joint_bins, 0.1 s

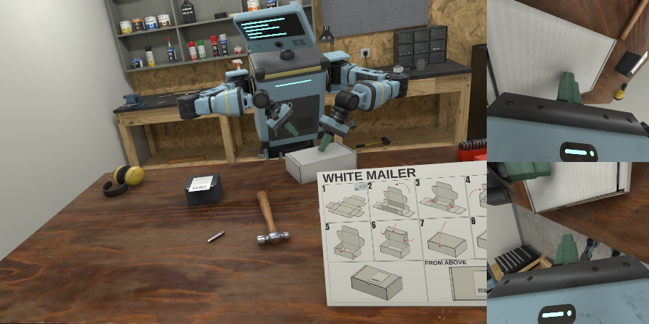R joints 113 50 -91 130 -88 53 -106, 383 -66 132, 9 58 -81, 14 -81 -57, 0. L joints 103 31 -84 99 -88 58 -106, 508 7 92, 9 -57 -82, 12 -81 58, 0. Torso joints 454. Base. Camera 1860 -388 633, -93 5 -37, 12 98 -15

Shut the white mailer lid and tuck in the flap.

128 128 128 128 128 128 128 0 128 128 128 128 128 128 128 1 128 128 128 128
